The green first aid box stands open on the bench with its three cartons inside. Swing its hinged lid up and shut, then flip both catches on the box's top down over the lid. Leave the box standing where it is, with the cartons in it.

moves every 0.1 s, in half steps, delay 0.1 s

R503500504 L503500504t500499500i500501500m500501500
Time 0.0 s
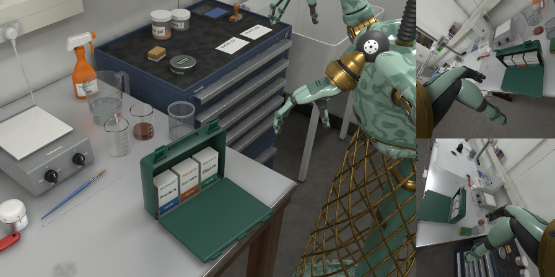C538 R553612508500600500401500490081t513490603i518589604m503590605e587590562 L550635436500600500599500510081t513510603i518411604m503411605e613618411

L494514501499500506500t500491501i500509501m500509500
L479538495499500518500t500489501i500513501m500512500
L466562492499500529500t500485501i500514501m500512500
L458574489498498535500t500488500i500512500m500512500
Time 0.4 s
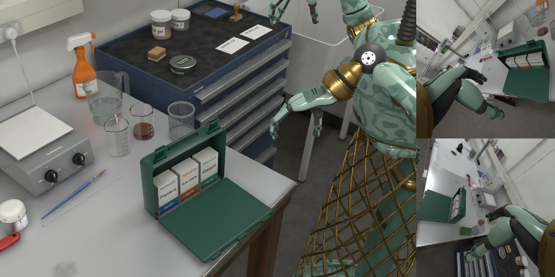C538 R553612508500600500401500490081t513490603i518589604m503590605e587590562 L546641435491600500599509510069t513502604i518421605m504420605e614621409

L455580487498498537500t500495500i500499500m500505500
L453580488498500537500t500490500i500506500m500504500
L458582489499502539500t500496500i500503500m500504500
L466584490499504539500t500496500i500503500m500505500
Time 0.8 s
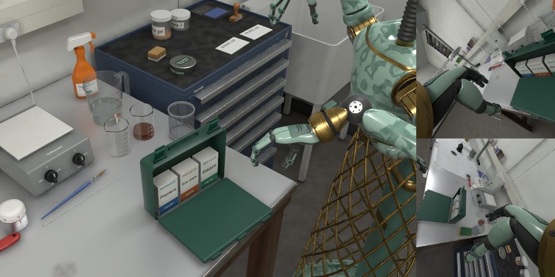C538 R553612508500600500401500490081t513490603i518589604m503590605e587590562 L534658431465593498593535511051t513491605i518428606m504427605e618633406

L481580493499506533500t500499500m500501500
L496572499500508526500t501486498i500508499m500504499
L502566500500510522500t499500500i500502500m500502500
L504564499497512521500t500493499i500505499m500505499
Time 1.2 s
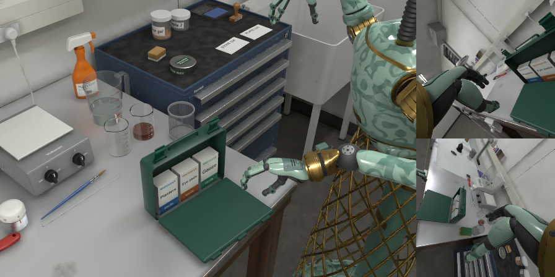C538 R553612508500600500401500490081t513490603i518589604m503590605e587590562 L530675430444583501583556507038t513484604i518434605m504432605e622641405

L504566499497512519500t499507500i500498500m500500501
L504566501497514517500t500505500m500499500
L500566500497518519500
L492564501496524523500
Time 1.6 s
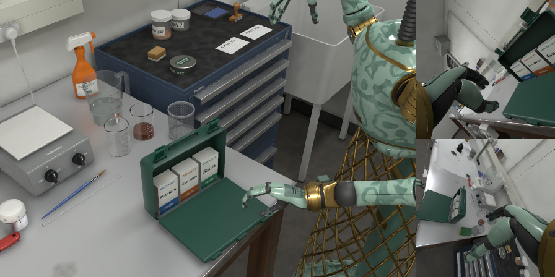C538 R553612508500600500401500490081t513490603i518589604m503590605e586590562 L530690429434575505575566498042t513487604i518433605m504433605e618642406

L490562504496530525500
L492556501500532522500
L496546501503530516500
L500536500502526512500
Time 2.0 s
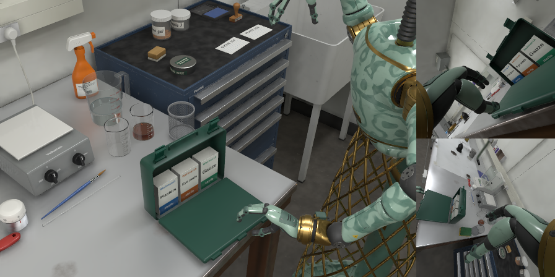C538 R553612508500600500401500490081t513490603i518589604m503590605e587590562 L527703429425563520560578482044t513489604i518433605m504432605e604647409

L502524500501518508500
L502510502501508504500
hold
hold
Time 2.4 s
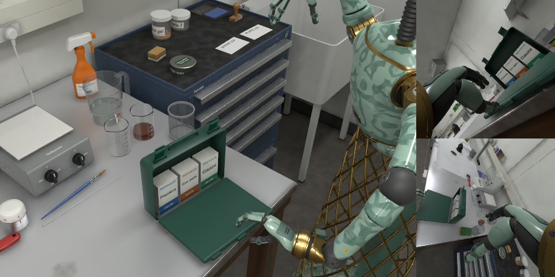C538 R553612508500600500401500490081t513490603i518589604m503590605e587589562 L527707429425559530554581476044t513489604i518433605m504432605e597653413

hold
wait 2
L503496504
hold
hold
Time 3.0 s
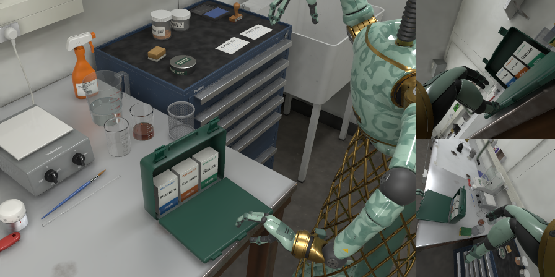C538 R553612508500600500401500490081t513490603i518589604m503590605e587590562 L527707429425559530554581477044t513489604i518433605m504432605e597653413

hold
L495516507499512496500
L488534510501524492500
L484532515501526492500
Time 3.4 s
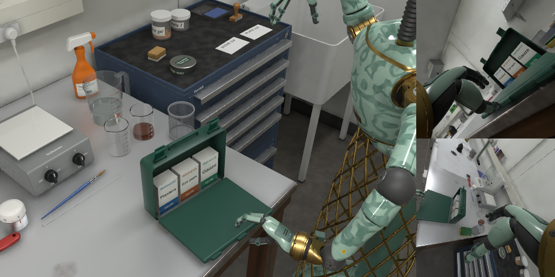C538 R554612508500600500401500490081t513490603i518589604m503590605e587590562 L527710430428560534554580473044t513489604i518433605m504432605e596654414

L487520518501520494500
L489510518500512498500
L493502517
L496496513
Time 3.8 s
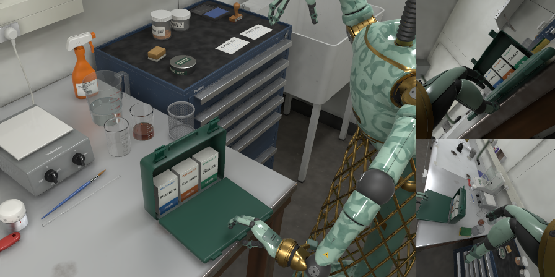C538 R553612508500600500401500490081t513490603i518589604m503590605e587589562 L523714434435562544553578466044t513489604i518433605m504432605e589662422

L499492506
L503482504500502500500
L503468506500506502500
L499450508501512506500
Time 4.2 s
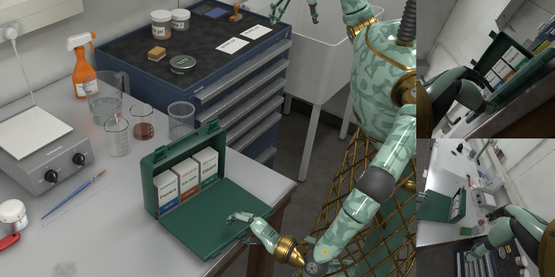C538 R553612508500600500401500490081t513490603i518589604m503590605e587589562 L523711434436562545551579466044t513489604i518433605m504432605e589659420

L498436511503516506500
L491422520503516506500
L483414529503516506500t500499500e498452490
L472412539503514504500
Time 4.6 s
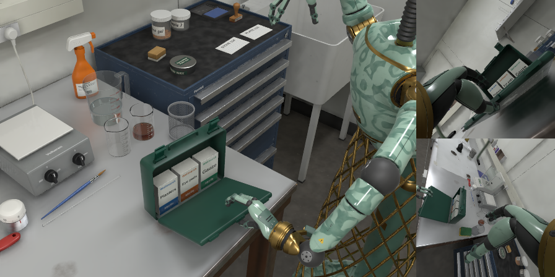C538 R553612508500600500401500490081t513490603i518589604m503590605e587590562 L520695438439558554544581461045t513490604i518433605m504432605e589649417

L461418547500512502500
L451432559500510502500
L446448566
L443462569502504502500
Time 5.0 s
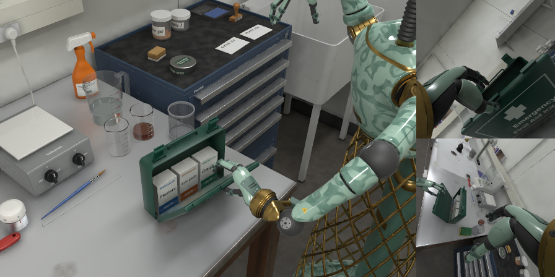C538 R554612508500600500401500490081t513490603i518589604m503590605e587590562 L511681448442558558540582459044t513489604i518433605m504432605e585641419

L446474566t500499501
L453482559
L464486549t500499500
L472490539500498502500t500500499
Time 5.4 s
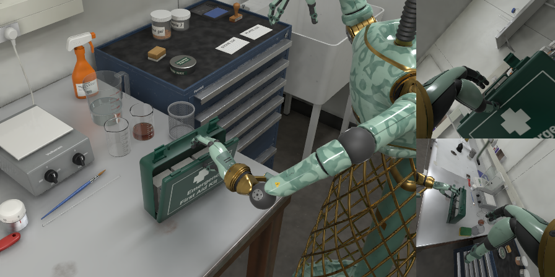C538 R553612508500600500401500490081t513490603i518589604m503590605e587589562 L498676462443557559540582459043t513489605i518433605m504432605e576641430

L479492530
L488496522t500501500
L494498515502500502500
L500498510
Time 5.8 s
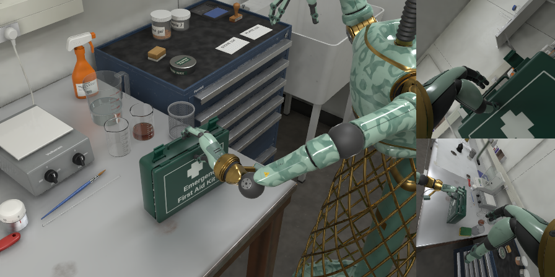C538 R553612508500600500401500490081t513490603i518589604m503590605e587589562 L494675467442556559539583459044t513489604i518433605m504432605e573642433

L503500506
L510500498
L518498489
L529492477498500498500t500499500
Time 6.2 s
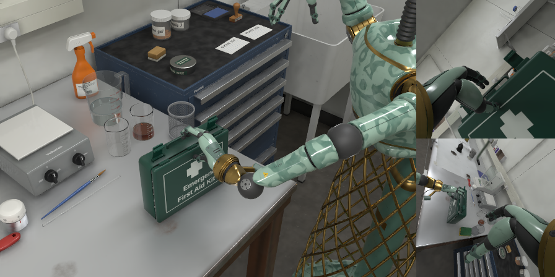C538 R553612508500600500401500490081t513490603i518589604m503590605e587589562 L494675466442556560539583460045t512490605i518433605m504432605e573643434

L536488472495502497500
L527490481495502497500
hold
hold
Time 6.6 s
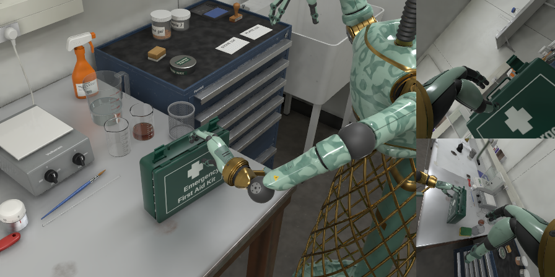C538 R554612508500600500401500490081t513490603i518589604m503590605e587589562 L499673461444558559540581458044t513489605i518433605m504432605e577638428

hold
hold
hold
hold
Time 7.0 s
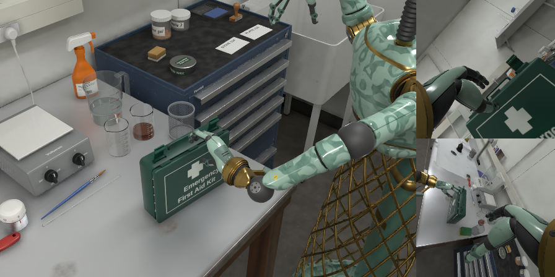C538 R553612508500600500401500490081t513490603i518589604m503590605e587590562 L499674462444558559540581458044t513489605i518433605m504432605e576638429

L507498503
hold
hold
hold
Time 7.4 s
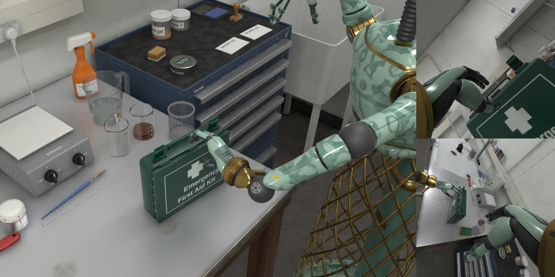C538 R553612508500600500401500490081t513490603i518589604m503590605e587589562 L499674461444558559540581458044t513489605i518433605m504432605e577638429

L508482509495500497500t500496500i500504500m500504500
L513466514490500491500t500495500i500505500m500505500e510464490
L518458519488500488500t500495500i500505500
L518454523488500488500t500495500i500505500m500505500
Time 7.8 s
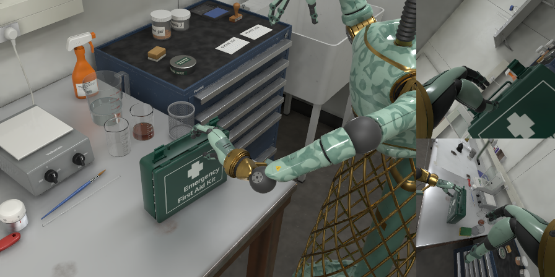C538 R553612508500600500401500490081t513490603i518589604m503590605e587589562 L500669463447563556543577454037t513486605i518436605m504436605e578633427

L515456530488500488500t500496500i500505500m500505500
L511460539486500488500t500496500i500505500
L508468545486500488500t500495500i500505500m500505500
L506474550488500488500t500495500i500505500m500504500
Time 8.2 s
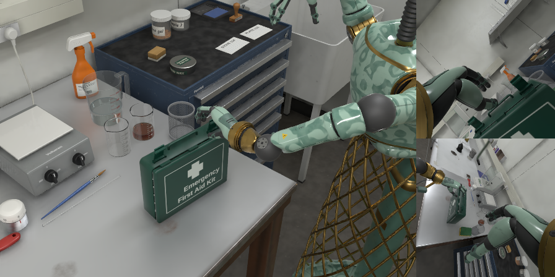C538 R554612508500600500401500490081t513490603i518589604m503590605e587589562 L503660469453573549550568447027t513481605i518442605m504441605e581621428

L505480552488500488500t500495500i500505500m500504500
L503486554488500488500t500495500i500505500m500505500
L501494555488498488500t500495500i500505500
L499502553488500488500t500495500i500505500m500505500
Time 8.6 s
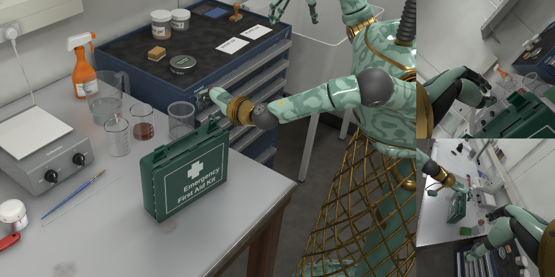C538 R553612508500600500401500490081t513490603i518589604m503590605e587590562 L503657480460582541557557441016t513475605i518448605m504446605e581612436

L498506549488500488500t500495500i500505500m500505500
L499514543488500490500t500495500i500506500m500505500
L504536524491500493500t500495500i500506500m500505500
L514556498495500497500t500494500i500505500m500505500e485532484
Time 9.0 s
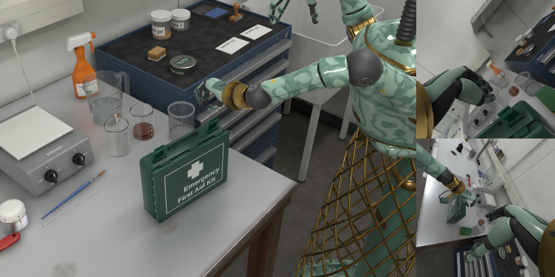C538 R553612508500600500401500490081t513490603i518589604m503590605e587589562 L503662490468589533562546436003t513469605i518455606m504453605e577609447

L528546473497500496500t500494499m500505500
L540526459497500496500t500496499i500504499m500501500
L543520456497500496500t501487495i499511496m500504498
L538518463497500496500t500493498i499507498m500502499
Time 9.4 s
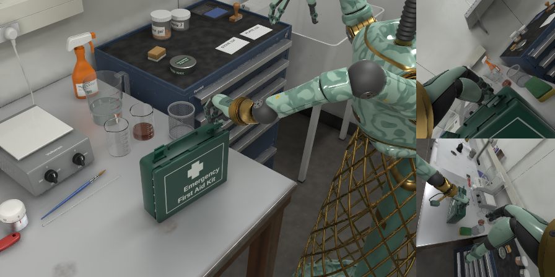C538 R553612508500600500401500490081t513490603i518589604m503590605e587589562 L508669483470590531562544435000t513465604i518457606m504456605e578611441

L525522480t500496499i499504499m500501500
L510524496t501497499
L501528506t501498499i500503499
L497532509t503489495i499512495m500505497
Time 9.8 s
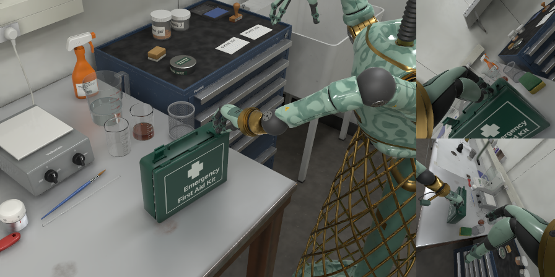C538 R554612508500600500401500490081t513490603i518589604m503590605e587590562 L513672479470590531563543435000t511460603i518455606m504455606e580612435

Lt505479488i498521490m501510494
L493522507t506474483i497524486m501513493
L495506505t506475484i497522487
L498488500i497521488
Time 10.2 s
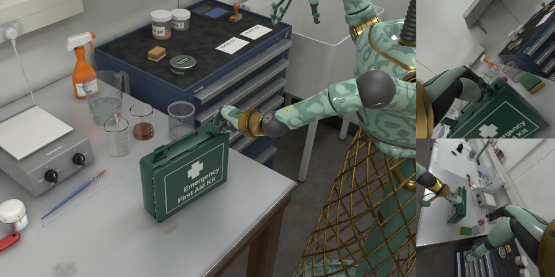C538 R554612508500600500401500490081t513490603i518589604m503590605e586590562 L513673480470590531563543435000t511458601i518461604m504456605e579613436

L500464498500496498500m501511494
L503446495500490502500e521466505
L488454488499484504500e509482505
L464470480499478506500
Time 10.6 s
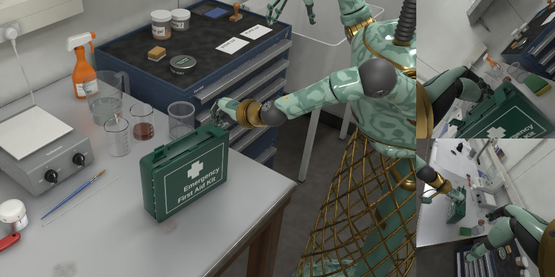C538 R552613508501600500401501490081t513490603i518589604m503590605e587590562 L510666479469591529566542438000t511458602i518462604m505457605e583608437

L439480474497472509500
L423482475497470509500t505478486i498515491m499510495
L415484476500470510500t503485492i499511495m498507497
L415486476498468511500t502492496i500505498m498504499
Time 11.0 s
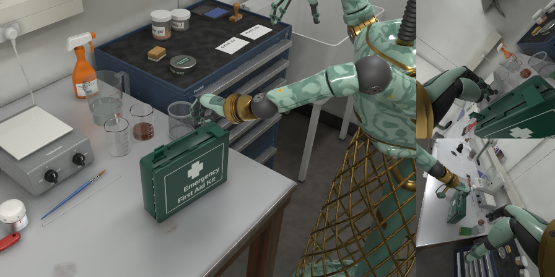C538 R554612508500600500401500490081t513490603i518589604m503590605e587589562 L496661472459589521575546452000t511458602i518462604m504456605e580609441

L420488473498468511500t501500499i502500500m499501500
L426492470498468511500t501504500i503499500m500499500
L435496466500468510500i501498501m500499501
L448504468499474508500t500501500
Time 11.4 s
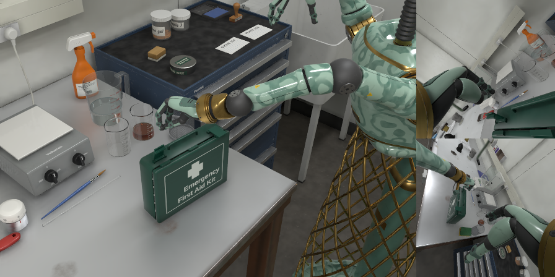C538 R553612508500600500401500490081t513490603i518589604m503590605e587589562 L477659465450586509581550470000t510461602i520462604m502456605e572616451

L476532480498490502500
L504556489499506496500m501501499
L528546473501512492500m501501499
L544526460502514489500
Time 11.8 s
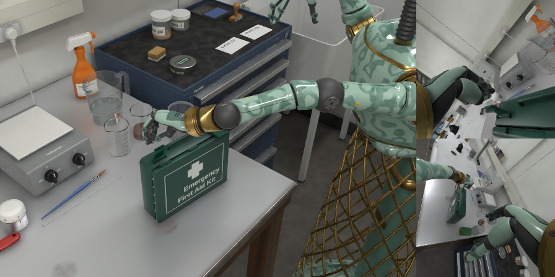C538 R553612508500600500401500490081t513490603i518589604m503590605e587589562 L472667460451587507583549474000t510461602i520460605m502456606e567630456

L549516457502514489500
L546516462502514489500
L531522478501508492500
L514528498
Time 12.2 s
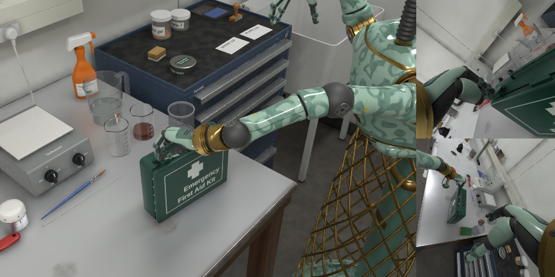C538 R554612508500600500401500490081t513490603i518589604m503590605e587589562 L480670451458590513583544466000t510461602i520460605m503456606e569627448

L505528507i499500500
L502532512t501498500i499504498m500503499
L500532510t502498500i498503499
L499526508t502496499i498504498
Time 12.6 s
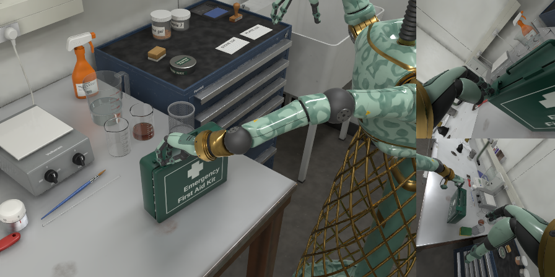C538 R555612508500600500401500490081t513490603i518589604m503590605e586589562 L481673450457590513583544467000t510460601i520459605m502455606e568631447

L499510506t502495499i498506498m501505498
R494502501 L501488504t502495499
L502464502498502498500t503494498i498507497
L508446501498502502500t503492497i498507497m501505497
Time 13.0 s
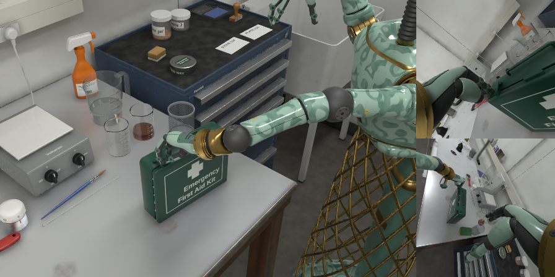C538 R552613508501600500400501490081t513490603i518589604m503590605e586590562 L480671451459590513584543466000t510459602i519461605m503456606e568630448

R515496504 L514458502
L517480503t504491497i498507497m501506497
Lt504490496
Lt503491496i499507497
